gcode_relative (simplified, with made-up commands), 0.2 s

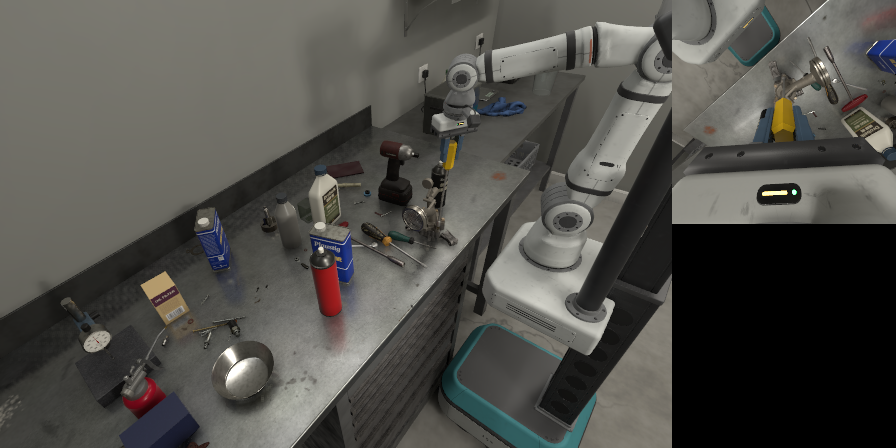R 353 110 317, 5 -1 -100, 53 85 2, 25. Base. Camera -59 950 853, 56 -53 -64, -74 -67 -10

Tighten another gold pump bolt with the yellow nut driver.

G91 G1 X-1.3 Y-0.2 Z1.6 A-0.4 B0.3 C8.5 S15.1
